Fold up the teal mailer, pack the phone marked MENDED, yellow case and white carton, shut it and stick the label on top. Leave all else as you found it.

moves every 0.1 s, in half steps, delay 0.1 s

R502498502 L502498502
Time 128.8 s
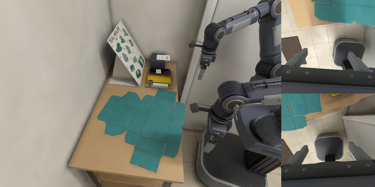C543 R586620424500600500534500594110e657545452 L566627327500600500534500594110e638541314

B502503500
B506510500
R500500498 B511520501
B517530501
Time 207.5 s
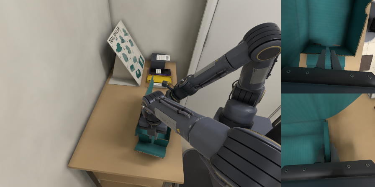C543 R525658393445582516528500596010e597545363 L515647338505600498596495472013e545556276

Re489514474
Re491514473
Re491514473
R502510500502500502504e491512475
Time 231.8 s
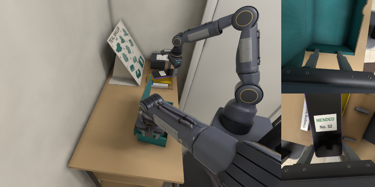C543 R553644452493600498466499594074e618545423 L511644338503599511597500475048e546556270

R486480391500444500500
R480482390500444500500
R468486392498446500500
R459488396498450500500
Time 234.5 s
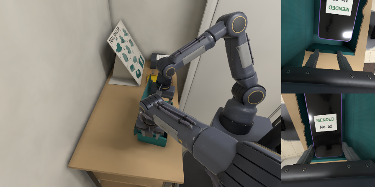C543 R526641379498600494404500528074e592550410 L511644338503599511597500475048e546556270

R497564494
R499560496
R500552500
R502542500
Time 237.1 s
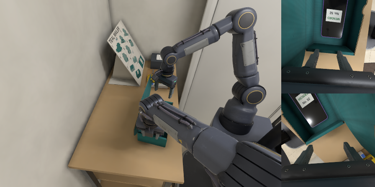C543 R532638404499600498429501571083e603546414 L511644338503599511597500475048e546556270

R509512616504564497500
R500518612502562500500
R495522617500562500500
R493524615500560500500
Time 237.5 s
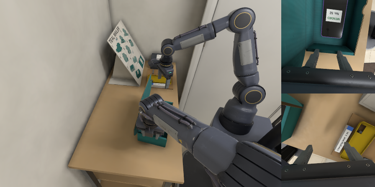C543 R534642432500600500476500597085e602549420 L511644338503599511597500475048e546556269

R493526607502556500500
R500540587502540500500
R504550564500522500500
R505536536
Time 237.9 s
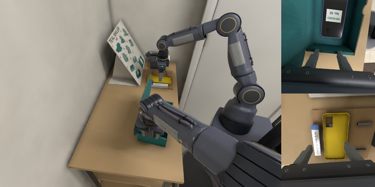C543 R533648452501600500510500600085e597554424 L511644338503599511597500475048e546556269

R502512510502502502500
hold
hold
hold
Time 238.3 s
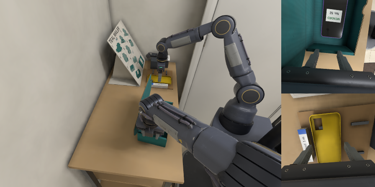C543 R533652456500600500514500599085e595556426 L511644338503599511597500475048e546556270

hold
R502500500
R500502500
R500504500
R500506500
R500506500498498500500
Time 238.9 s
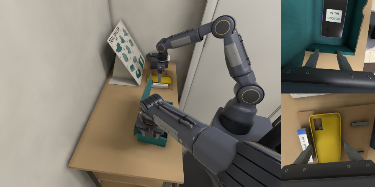C543 R533653456500600500514500599085e595556426 L511644338503599511597500475048e546556270

R500508500
R500508500500500500500
R500506498
R500504498
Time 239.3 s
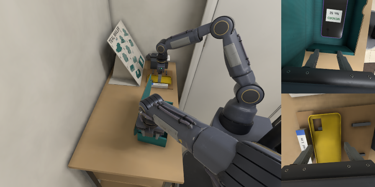C543 R533655457500600500513500599085e594557427 L511644338503599511597500475048e546556270

R501502496
R501502496
R500504498
R500506498
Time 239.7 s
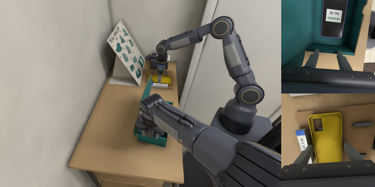C543 R533656456500600500513500599085e594557427 L511644338503599511597500475048e546556270

R500506498
R502506500
R502508500
hold
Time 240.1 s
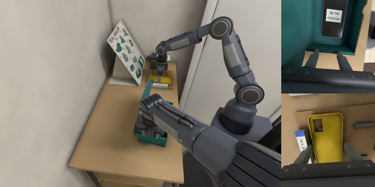C543 R533657456500600500513500599085e593558427 L511644338503599511597500475048e546556270

R500502500
R500500500500500500497
hold
hold
hold
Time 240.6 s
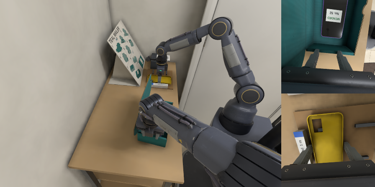C543 R533658456500600500513500599085e593558427 L511644338503599511597500475048e546556270

hold
R502498500500500500497
hold
R500498498500500500497
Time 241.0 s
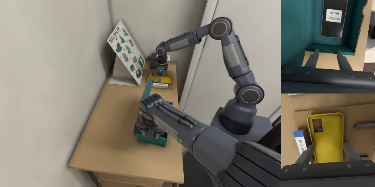C543 R533658456500600500513500599079e593558427 L511644338503599511597500475048e546556270

hold
hold
hold
hold
R502480500
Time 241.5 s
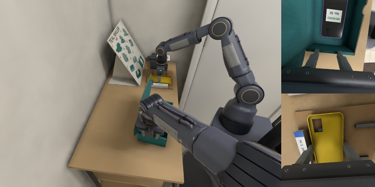C543 R533658456500600500513500599078e593558427 L511644338503599511597500475048e546556270

R504460497500498500500
R507450480500486500500
R511454457500472500500
R518458430500454500500
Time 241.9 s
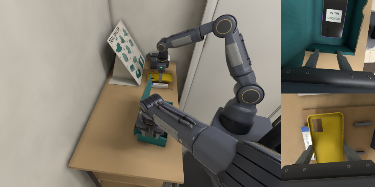C543 R534649452500600500503500600078e598554425 L511644338503599511597500475048e546556270

R524464408500440500500
R524468400500434500500
R520470401500430500500
R513476404500432500500
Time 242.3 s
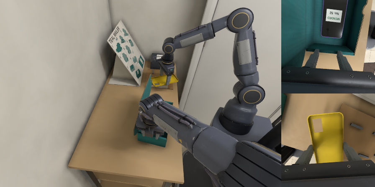C543 R539643434500600500462500593078e605548421 L511644338503599511597500475048e546556270

R504480402500434500500
R492486400500440498500
R481490396500444498500
R470494394500450500500
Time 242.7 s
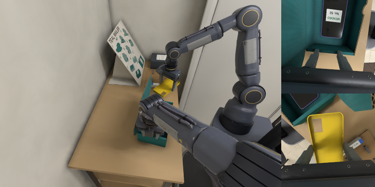C543 R538639410500600500420500561078e607545416 L511644338503599511597500475048e546556270

R464496395500458500500
R463498395498464500500
R464502401498470500500
R464504405500478500500
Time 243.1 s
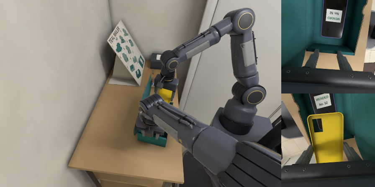C543 R531638390500600500408500538078e600546412 L511644338503599511597500475048e546556270

R465506409500486500500
R467508410500490500500
R470508416498492500500
R482504448
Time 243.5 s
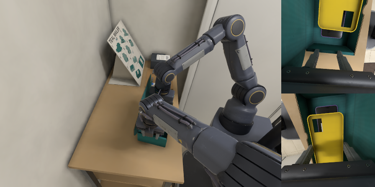C543 R523640368501600500404501527078e586551402 L511644338503599511597500475048e546556270

hold
hold
hold
hold
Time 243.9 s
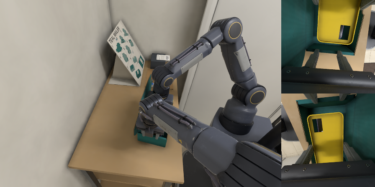C543 R522640366500600500404500527078e585551401 L511644338503599511597500475048e546556270

hold
R497534496
R495566495
R497574496e471520485
R500564498e475518486
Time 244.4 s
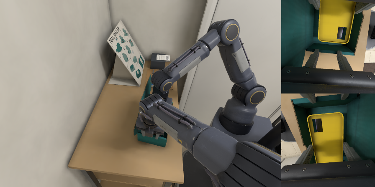C543 R521647365501600500404501527078e581554400 L511644338503599511597500475048e546556270

R502546500
R500528502
R500512500
R502504500500500500509
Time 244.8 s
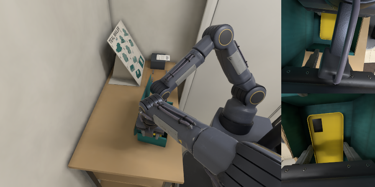C543 R521658365500600500404500527078e577557398 L511644338503599511597500475048e546557270

hold
hold
hold
hold
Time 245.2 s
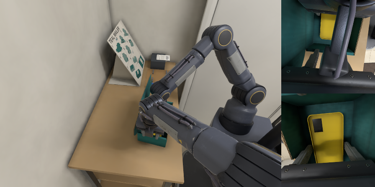C543 R521659365500600500404500527087e577557398 L511644338503599511597500475048e546557270

hold
R500472500
R500442500
R503422504500502502500
R506420511500504500489
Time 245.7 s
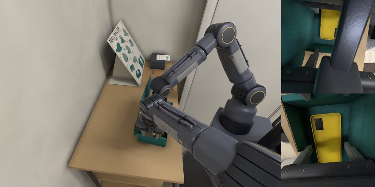C543 R521649365500600500404500528087e582553399 L511644338503599511597500475048e546557270

R513434536500516500500
R520458565502528500475
R527478591500536500500
R531492602500542500470
